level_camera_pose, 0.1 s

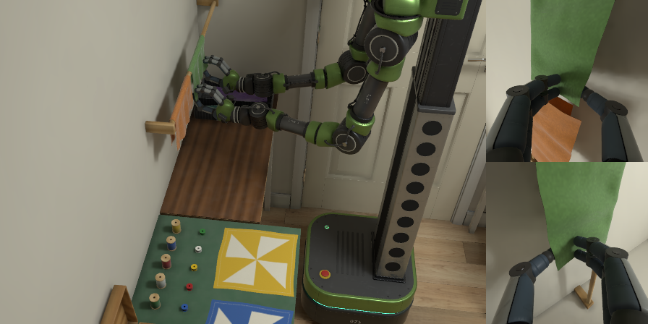R -141 1204 1861, -82 -53 20, 52 -85 -13, 16, tips 0 -16 146, 12 18 146, -12 18 147. L -159 1197 1665, -82 -53 20, -52 85 12, 19, tips 0 18 145, 12 -18 146, -12 -18 147. Base. Camera 1506, 0 68 74, 100 0 0
R465801715418447520552415487016t500500500i500500500m500500500 L460799666418447520448585512019t500500500i500500500m500500500 B500500500

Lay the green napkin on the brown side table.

R464802715418447519552415487006t500506500i500495500m500495500 L460800667418447520448585512010t500495500i500505500m500505500
